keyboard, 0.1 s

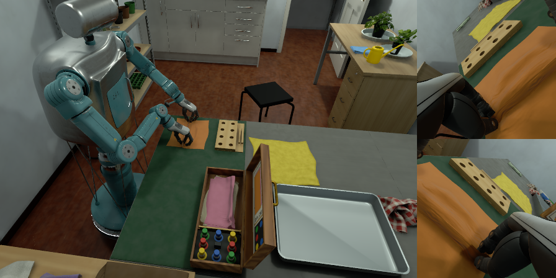R -129 910 1018, 1 100 0, 99 -1 -13, 7, tips 16 36 123, 22 48 125, 4 67 124. L -103 911 1210, 0 100 0, -99 0 13, 3, tips 14 -35 123, 18 -49 125, 4 -58 124. Base. Camera 927, 0 66 75, 100 0 0

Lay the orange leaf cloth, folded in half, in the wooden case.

R> r1 s1 x7 L> x3 index -1 1 0
